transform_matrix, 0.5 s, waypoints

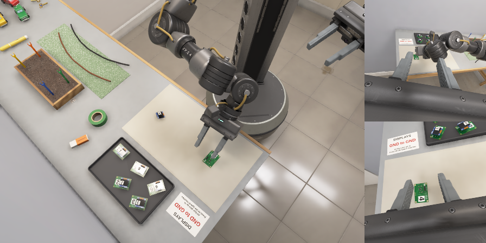R 603 -370 886, 56 -49 -67, -66 -75 0, 50. L 470 -99 1128, 42 -85 -33, -90 -44 1, 48. Camera 845 -426 1556, -45 -2 -89, 5 100 -4
right matrix: 0.506 -0.659 0.556 0.603 -0.445 -0.752 -0.486 -0.370 0.739 -0.001 -0.674 0.886; gripper: 0.050
left matrix: 0.150 -0.897 0.415 0.470 -0.290 -0.442 -0.849 -0.099 0.945 0.007 -0.326 1.128; gripper: 0.048

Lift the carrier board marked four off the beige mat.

right matrix: 0.456 -0.716 0.529 0.598 -0.466 -0.699 -0.543 -0.333 0.758 0.001 -0.652 0.864
left matrix: 0.151 -0.898 0.413 0.471 -0.292 -0.440 -0.849 -0.099 0.944 0.008 -0.329 1.128
